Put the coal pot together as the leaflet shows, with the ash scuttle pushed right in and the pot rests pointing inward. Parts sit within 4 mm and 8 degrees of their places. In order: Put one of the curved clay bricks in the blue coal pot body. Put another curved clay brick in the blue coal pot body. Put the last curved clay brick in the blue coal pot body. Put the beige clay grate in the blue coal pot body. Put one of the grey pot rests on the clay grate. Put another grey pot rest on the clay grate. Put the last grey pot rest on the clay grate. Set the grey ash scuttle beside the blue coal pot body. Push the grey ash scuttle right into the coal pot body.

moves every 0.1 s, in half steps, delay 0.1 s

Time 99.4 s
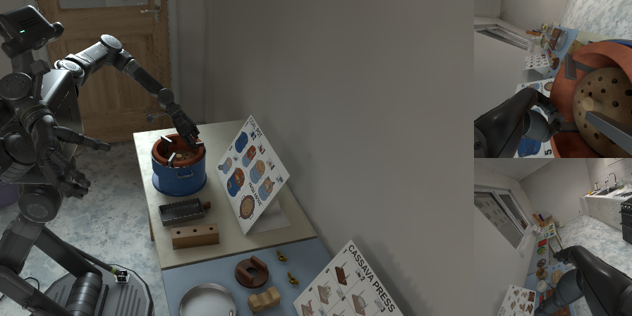C537 R436632413589546492490502401096t515488623i521606624m504606625r487607622l472604602e338638398 L467760611550586504469514594007t515465624i523444626m507442625r490457556l478458551e378680660

hold
hold
hold
Lt501487496i499507498m499505498
Lt500496499i500502499m500502499
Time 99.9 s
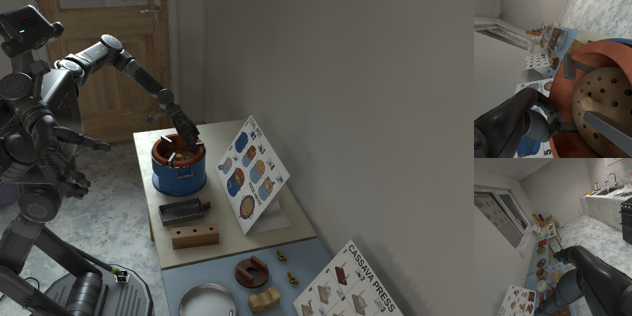C537 R436632413589546492490502401096t515488623i521606624m504606625r487607622l472604602e338638398 L467760611550586504469514594007t515465624i523444626m506442625r490457556l478458551e378680660

Lt500501500i500499500m500499500
Lt500501500
Lt500501500i499498500m500498500
Lt500502500i500497500m500497500
Lt501504500i500494500m500496500r500501501l500501501
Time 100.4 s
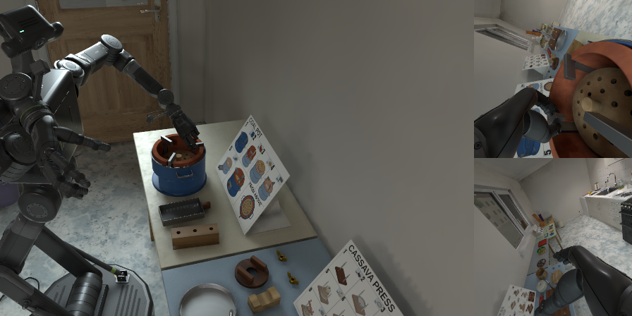C537 R436632413589546492490502401096t515488623i521606624m504606625r487607622l472604602e338638398 L467760610550586504469514594013t515468625i523441626m507440625r490457556l478458551e378680660

Lr500502504l500501504
Lt500501500l500501503
Lr500501507l501501505
Ll501501504
Lr500501504l501501504
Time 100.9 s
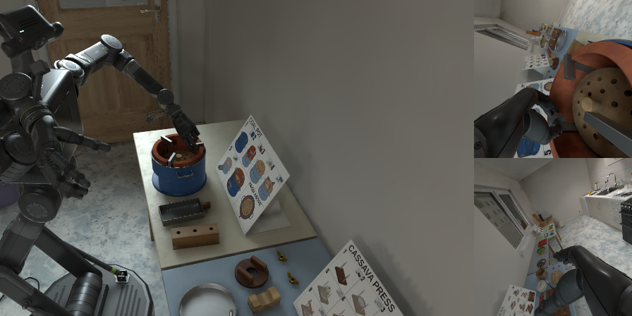C537 R436632413589546492490502401096t515488623i521606624m504606625r487607622l472604602e338638398 L467760610550586504469514594019t515470625i523436626m507437625r490459563l479460557e378680660

Lr500500502
Lr500500502
Ll500500501
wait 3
L504500498
L504500496
hold
hold
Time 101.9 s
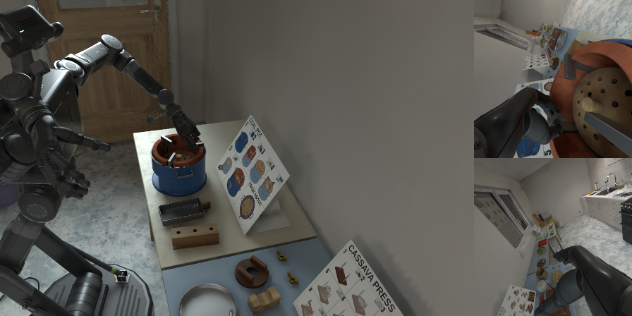C537 R436632413589546492490502401096t515488623i521606624m504606625r487607622l472604602e338638398 L467760610550586504469514594019t515470625i523436626m507437625r490460566l479461560e379681660

hold
L498476500t500501500i500499500m500498500
L498454498t500507500i500493500m500492500
L508434486498500508500t500512500i500487500m500487500
L521434470498500518500t500517500i500483500m500484500
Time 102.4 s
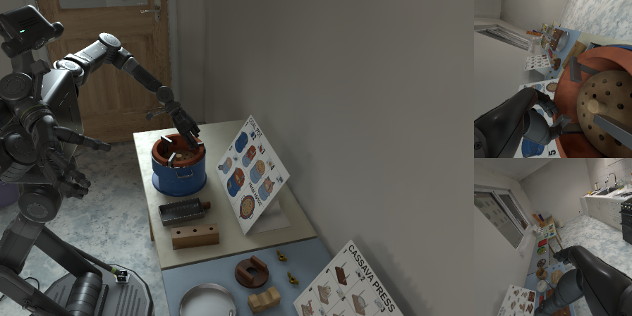C537 R436632413589546492490502401096t515488623i521606624m504606625r487607622l472604602e338638398 L467753609549587504468514594031t515476625i523430626m507430625r490460566l479461560e377678660

L543442451495502530500t500518500i500482500m500483500
L557462435495502538500t500519500i500483500m500482500
L558488415493502542500t500518500i500483500m500482500e617502461
L544508399493500540500t500517499i500483499m500482500e619500451
L520530390493500534500t500513498i500487499m500486500
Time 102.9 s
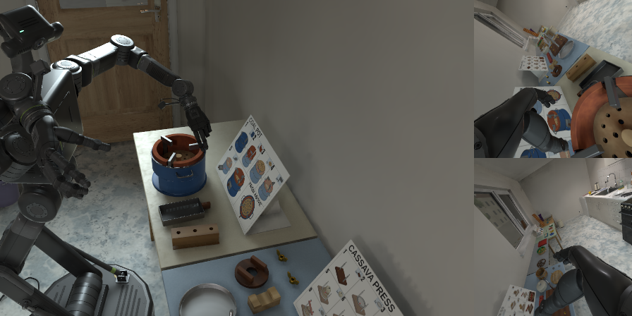C537 R436632413588546492490502401096t515488623i521606624m504606625r487607622l472604602e338637398 L477746592522598499467509594088t515504625i524401626m507402626r490460566l479461560e398678654

L503544388495502528500i500493498
L490554390495502526500
L490554390495502526500
L491556388495500526500e574530432
L492558394495500526500e570530428
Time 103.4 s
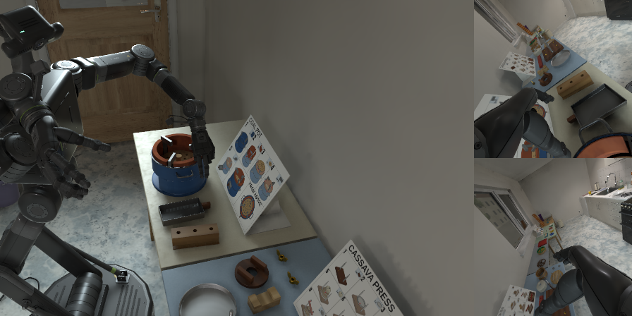C537 R436632413589546492490502401096t515488623i521606624m504606625r487607622l472604602e338638398 L476759565498600494466505594096t515512623i523399626m507394626r490460566l479461560e418684640

L494566422495500530500
L499576454493502534500
L500584492493502534500
L500586512491502530500
L500574518496500520500
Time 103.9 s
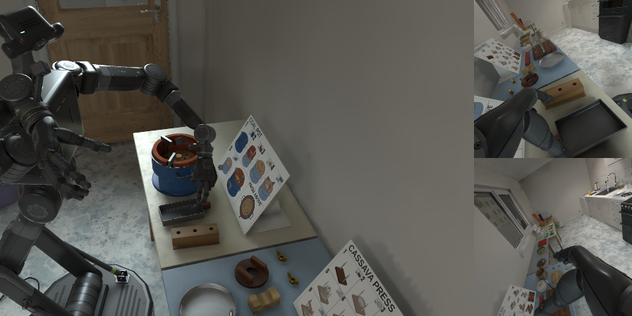C537 R436632412588546492490502401096t515488623i521606624m504606625r487607622l472604602e338638398 L474777555472595490466500594096t515512623i523399626m507394626r490460566l479461560e427698625

L500556510498500510500e503536470
L500532504e502516484
Le502504494
hold
hold
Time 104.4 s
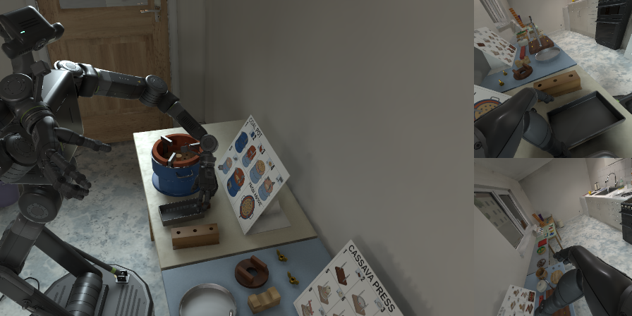C537 R436632412589546492490502401096t515488623i521606624m504606625r487607622l472604602e338638398 L474785556468594489467500594096t515512623i523399626m507394626r490460566l479461560e427703621

hold
hold
hold
L500498504
hold
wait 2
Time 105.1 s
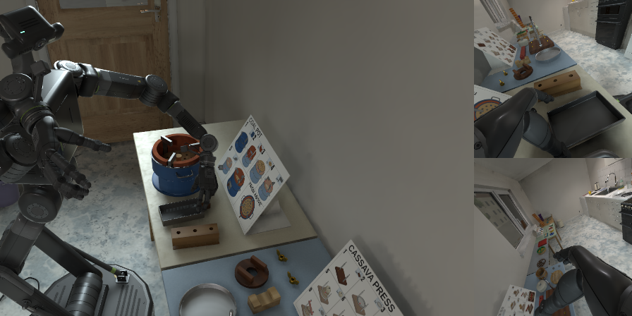C537 R436632412589546492490502401096t515488623i521606624m504606625r487607622l472604602e338638398 L474785556468594489466500594096t515512623i523399626m507394626r490460566l479461560e427703621

L498514500
L496528500498500500500
L494538500
L494538500
L494536500
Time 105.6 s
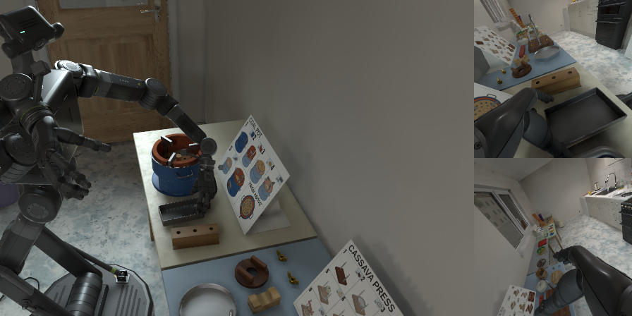C537 R436632412588546492490502401096t515488623i521606624m504606625r487607622l472604602e338638398 L473791556468594488467501594096t515512623i523399626m507394626r490460566l479461560e426707619

L496532500
L498518500
L498508500
Li500495499
Li501494498
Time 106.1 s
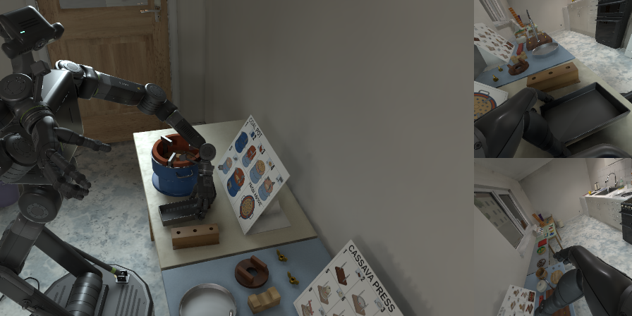C537 R436632412589546492490502401096t515488623i521606624m504606625r487607622l472604602e338638398 L473795556468594488467501594096t515512623i523397625m507394626r490460566l479461560e426710617

hold
Lt500496501i500506501m500505500
Li500509501
Lt500496501
Lt500494500i500505500m500504499
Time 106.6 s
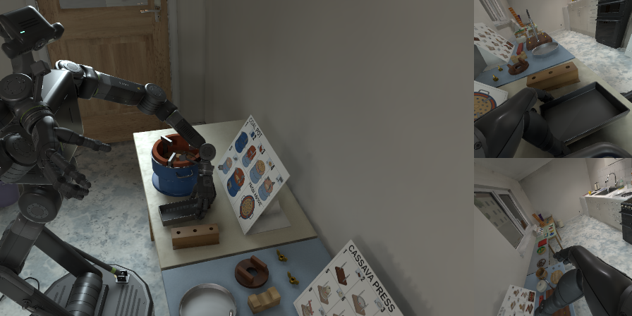C537 R436632412589546492490502401096t515488623i521606624m504606625r487607622l472604602e338638398 L473795556468594488466500594093t515508624i524402625m507398626r490460566l479461560e426710617

Lt500494500i500501500m500504499
Lt500499500m500505500
Lt500502500m500506500
Lt500491501i500506501m500504500
Lt501475501i499512501m500509500r500500497l500500498
Lt501461499i499518501m500514499l501500497
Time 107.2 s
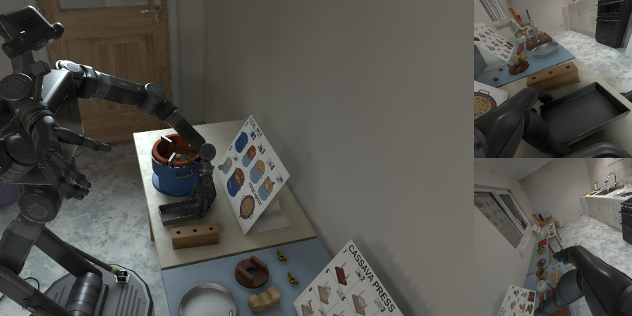C537 R436632412589546492490502401096t515488623i521606624m504606625r487607622l472604602e338638398 L473795556468594488466501594086t515504624i524403625m507403625r490460566l479461559e426710617

L500486500t502460498i499520501m499518499r500500497
L500464500i499522501m499519499r500500497l501499497
L502436490500496500500r500500497e507456528
L501414476500490500500r500500497l500500498e509442534
L501398468498480500500r500500497l500500498e505432540
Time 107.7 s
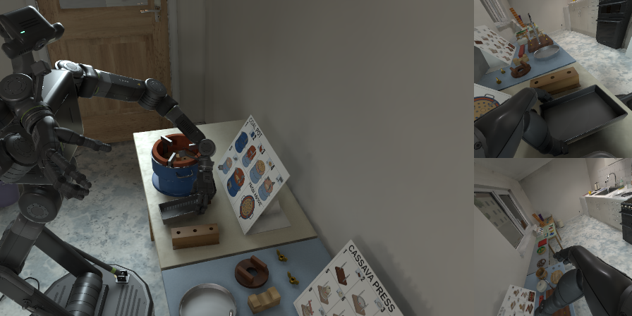C537 R436632412588546492490502401096t515488623i521606624m504606625r487607622l472604602e338638398 L473786554468594488464500593084t514502624i524403625m506403625r490460561l479460555e427703621

L497392470496470502500e497426548
L494394492496462502500r500499497l500499498
L490402522496458502500
L489404552496458500500
L486408568496456500500t504462498i498522501r499499499l500499499
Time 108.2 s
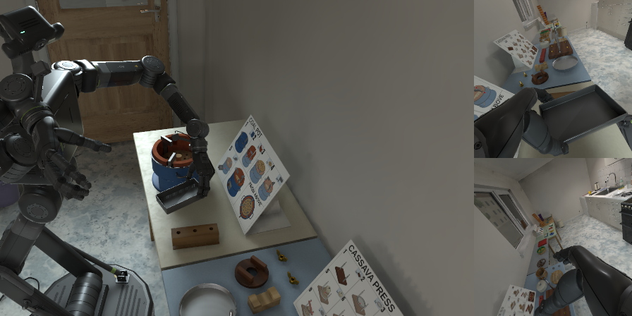C537 R436632412588546492490502401096t515488623i521606624m504606625r487607622l472604602e338638398 L471761554474594477438502578084t514502624i524403625m506403625r490459557l479459552e421685636

L486410574496458500500e432424571
L484412582496458502500e424426566
L486412584496458500500r500499499l500500499
L486420582496460500500
L486430568496468500500
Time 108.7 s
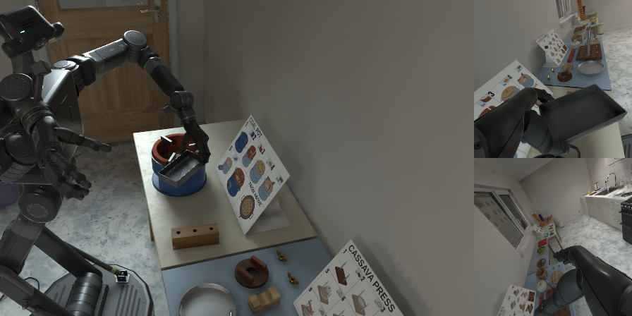C537 R436632413589546492490502401096t515488623i521606624m504606625r487607622l472604602e338638398 L468741573486593467415506552084t515502624i523403625m506403625r490458556l478459551e402669652

L491448554498476502500
L495468532500484502500
L500484516500492502500
hold
L502498500
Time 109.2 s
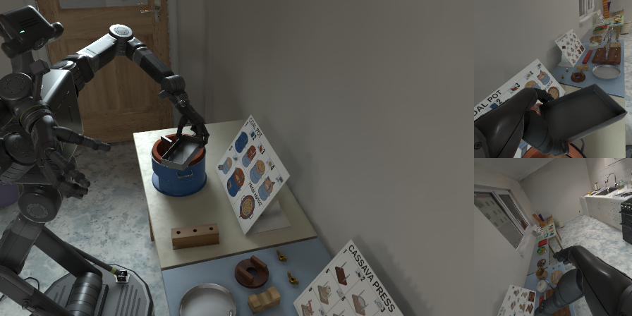C537 R436632413589546492490502401096t515488623i521606624m504606625r487607622l472604602e338638398 L466734580490593464409506541084t515502624i523403625m506403625r490457556l478459551e393668656

hold
Lt502462498i499522501
hold
hold
L502498498
hold
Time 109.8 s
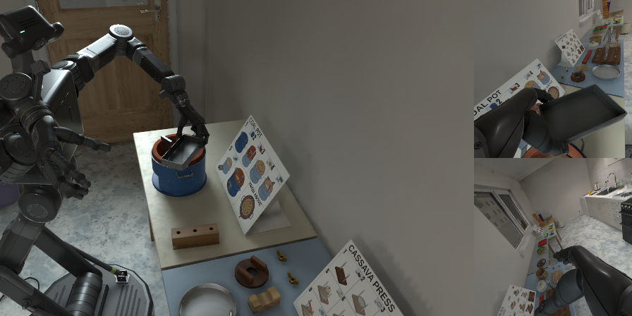C537 R436632413589546492490502401096t515488623i521606624m504606625r487607622l472604602e338638398 L467734580490593464409506541084t514502624i523403625m506403625r490457556l478459551e393668656

hold
hold
hold
B498495504
B494485511
B489474520
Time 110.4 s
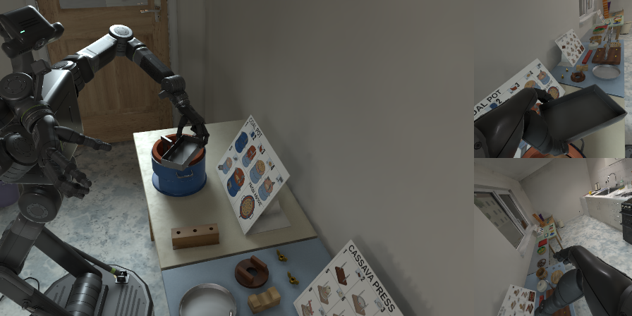C537 R437632413589546492491501400096t515488623i521606624m504606625r487607622l472604602e339638395 L466734580490593464408506540084t514502624i523403625m506403625r490457556l478459551e390668654

B485463527
B481454534
B479446540
B477441545
B476438547
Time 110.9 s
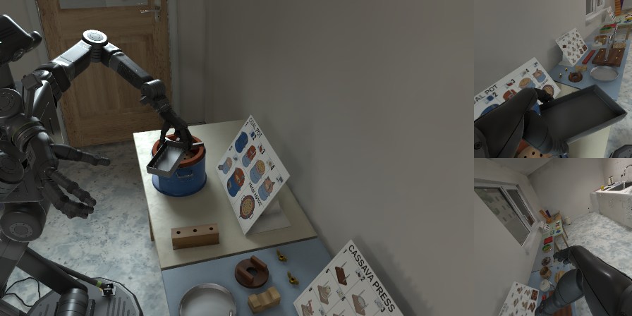C537 R441632397589546504503502400096t515488623i521606624m504606625r487607622l472604602e347638369 L448733567495593463404506528084t514502624i523403625m506403625r490457556l478459551e366668632

B475436548
B476436548
B476437547
B478442543
B480450537
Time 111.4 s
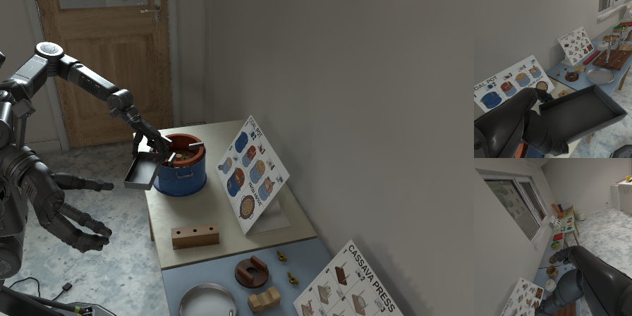C537 R450632379587546519520502402096t515488623i521606624m504606625r487607622l472604602e362638337 L429733548501593463401506512084t514502624i523403625m506403625r490457556l478459551e336668599

B483458532
B487468525
B491477518
B495488509
hold
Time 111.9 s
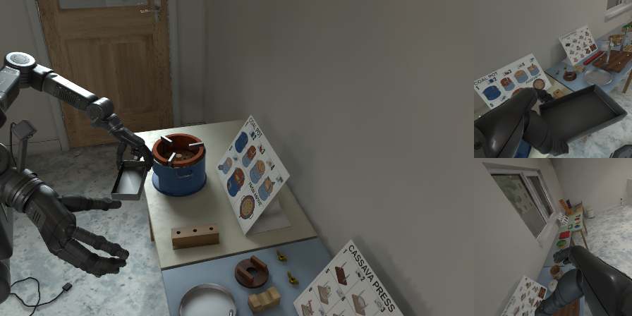C537 R456632371585546526528502404096t515488623i521606624m504606625r487607622l472604602e371637322 L421733538504593463400506503084t514502624i523403625m506403625r490457556l478459551e324668581

hold
hold
hold
hold
hold
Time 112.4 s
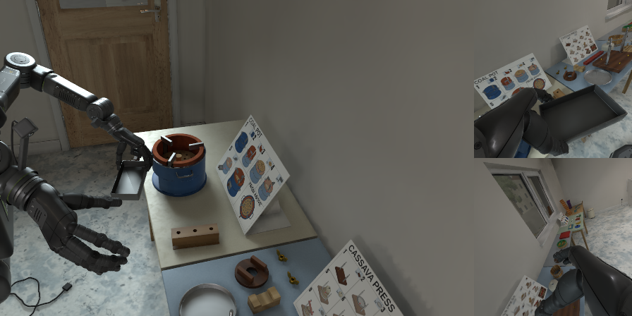C537 R456632372585546526528502404096t515488623i521606624m504606625r487607622l472604602e371638322 L421734539504593463400506503084t514502624i523403625m506403625r490457556l478459551e324668581

hold
hold
hold
L502508514500484500500
L501516526498470498500
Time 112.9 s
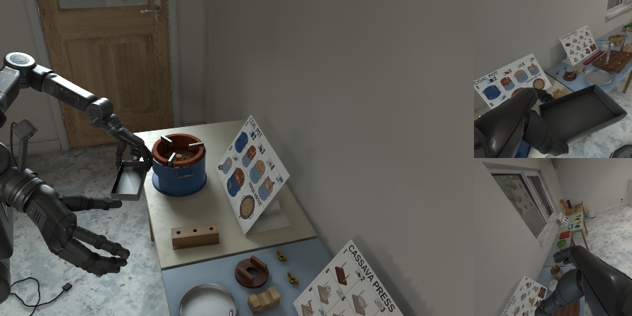C537 R456632372585546526528502404096t515488623i521606624m504606625r487607622l472604602e371638322 L421734539505593463400505501084t514502624i523403625m506403625r490457556l478459551e324668581

L499522532498460498500
L499520532498460498500
L501522532498458498500
L501520532498458498500
L501522530500458498500
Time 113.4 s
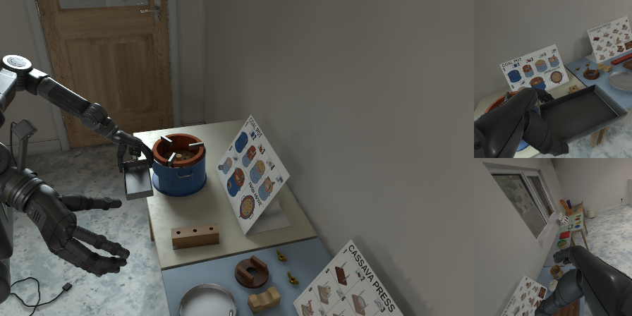C537 R456632372585546526528502404096t515488623i521606624m504606625r487607622l472604602e371638322 L421740547518592466406507468084t514502624i523403625m506403625r490457556l478459551e320671581

L499522532500458498500
L495524532500458496500
L493524532498458496500
L489524530498460496500
L485526530498460498500
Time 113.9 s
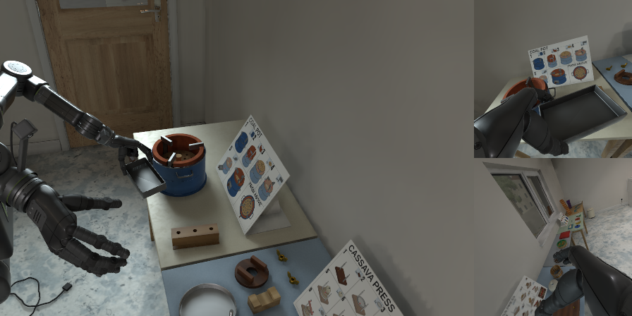C537 R456632372585546526528502404096t515488623i521606624m504606625r487607622l472604602e371638322 L420746555531592475422509438084t514502624i523403625m506403625r490457556l478459551e319676581

L479528528500458498500
L475528527500458498500
L465530525500458496500e500508500
L455532525500458498500
L440536521500460498500
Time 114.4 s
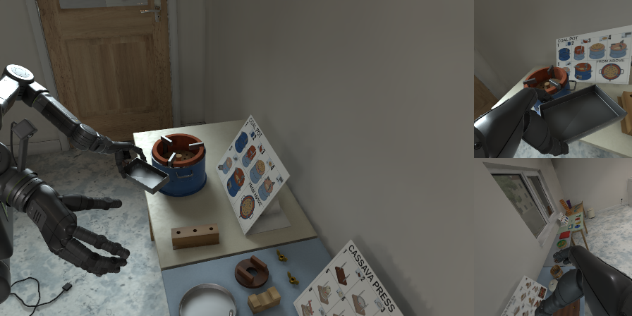C537 R456632372585546526528502404096t515488623i521606624m504606625r487607622l472604602e371638322 L413753562539591488449511415084t514502624i523403625m506403625r490457556l478459551e319679581

L426540518500460498500
L417544522500458498500
L421546524500458498500
L435546531500460498500
L447548537502460498500
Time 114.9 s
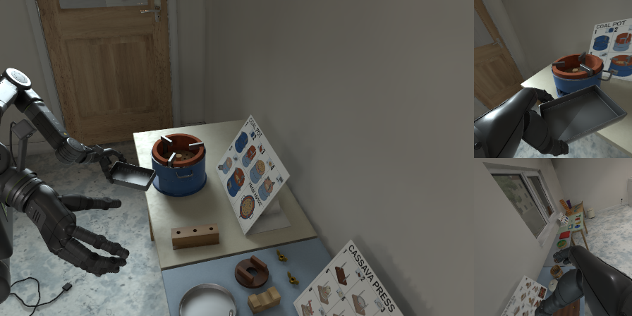C537 R455632372585546526528502404096t515488623i521606624m504606625r487607622l472604602e371638322 L395764568543590502481511403084t514502624i523403625m506403625r490457556l478459551e315683580

L461548543502460498500
L469550547502458500500
L477550551502458500500e536522499
L481552554502458500500e534532495
L491554548504464498500e532538493
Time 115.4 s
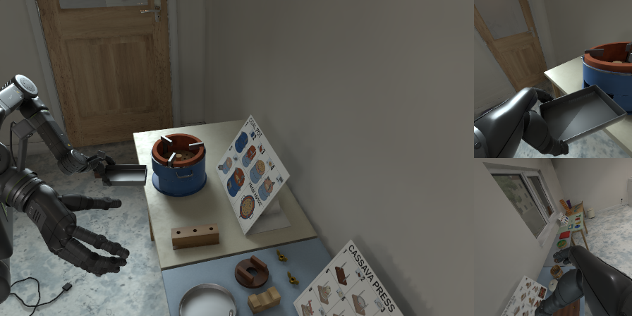C537 R456632372585546526528502404096t515488623i521606624m504606625r487607622l472604602e371638322 L387777580540590518515513402084t514502624i523403625m506403625r490457556l478459551e321689580

L497558542504470500500e528548489
L507552526506482500500e526548487
L512540514e520542486
L512522502504498500500e512528490
L506508500
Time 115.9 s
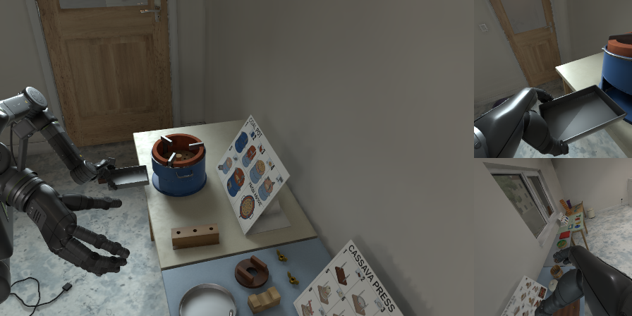C537 R456632372585546526528502404096t515488623i521606624m504606625r487607622l472604602e371638322 L388788586537589527529517406084t514502624i523403625m506403625r490457556l478459551e327699577

hold
hold
hold
L522498504502500500500e508510496
L544500511504498502500e520522490
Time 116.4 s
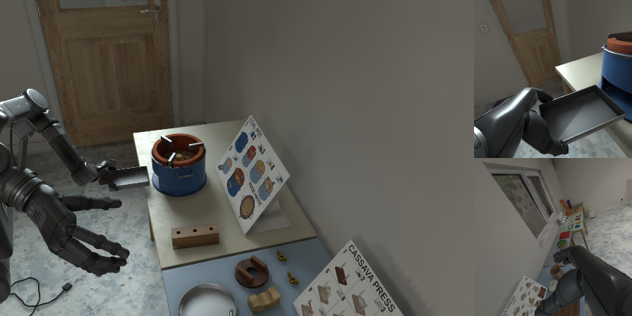C537 R456632372585546526528502404096t515488623i521606624m504606625r487607622l472604602e371638322 L389788587536589528529517406084t514502624i523403625m506403625r490457556l478459551e327700577

L562502513504498502500
L562502515504498502500
L556500511504498502500
L548500509t504463498m500520499
L540500505500500500500
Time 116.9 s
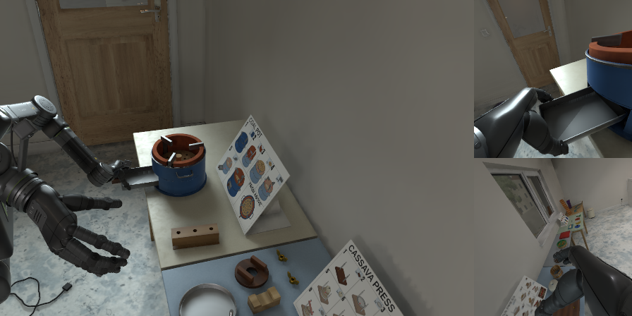C537 R456632372585546526528502404096t515488623i521606624m504606625r487607622l472604602e371638322 L402789590534589531530521407084t514502624i523403625m506403625r490457556l478459551e336705574

L536500505496500498500
L532502509488500496500
L532506513480500494500
L530508517478502492500
L530506517480502494500
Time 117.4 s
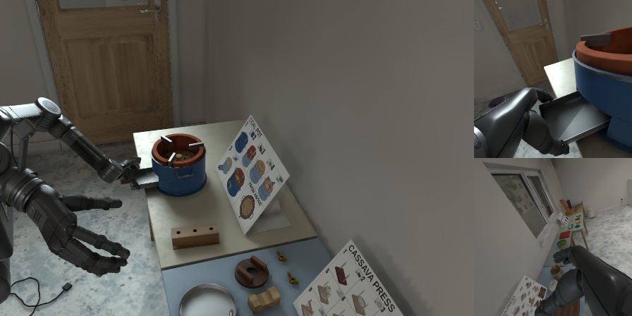C537 R456632372585546526528502404096t515488623i521606624m504606625r487607622l472604602e371638322 L410791592537591521530509405084t515502624i523404625m506403625r490457556l478459551e338705573

L528504515488500496500
L526502513
L516500508
hold
hold
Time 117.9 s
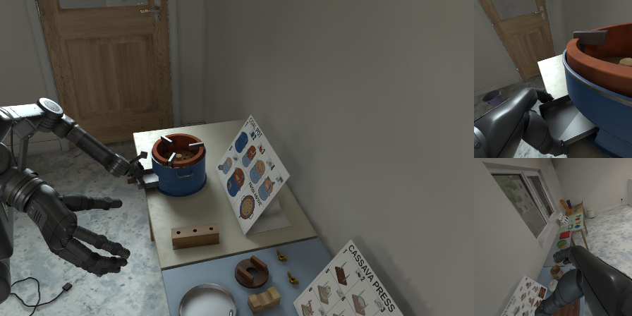C537 R456632372585546526528502404096t515488623i521606624m504606625r487607622l472604602e371638322 L415792594539591516530504405084t515503624i523404625m506403625r490457556l478459551e340706573

L500498500
hold
Lt501481501i499511501m500510500
Lt501500500i499500500m500501500
Lt500501500i500499500m500499500
Lt500501500i500498500m500498500
Lt500501500i501498500m500498500
L500500500t500501500i500497500m500497500
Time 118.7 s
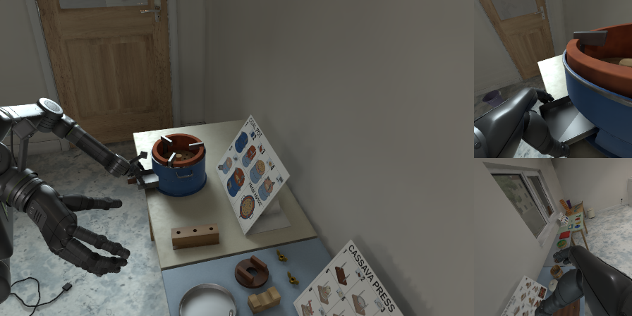C537 R456632372585546526528502404096t515488623i521606624m504606625r487607622l472604602e371638322 L415792594539591516530504405090t515506624i523401625m506402625r490457556l478459551e340706573

Lt500507499i500496500m500492500r500500503l500500502
Lt500506499i500496500r500501504l500501503
Li500496499r500502507l501502506
hold
Lr500500504l500500503
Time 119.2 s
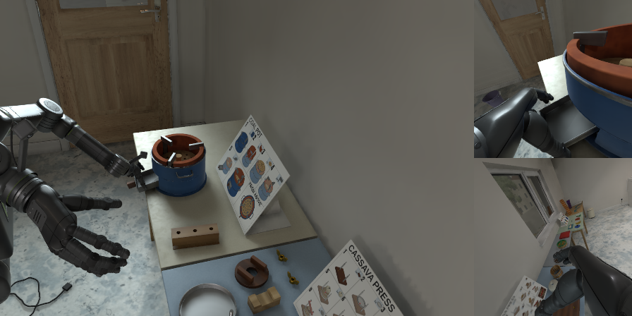C537 R456632372585546526528502404096t515488623i521606624m504606625r487607622l472604602e371638322 L415792594539591516530504405096t515512623i523396625m506394625r490459561l478460555e340706573

Lr500500502l500500502
Lr500500502l500500502
hold
Lr500500502
Ll501500501
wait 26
L482500494e490488508
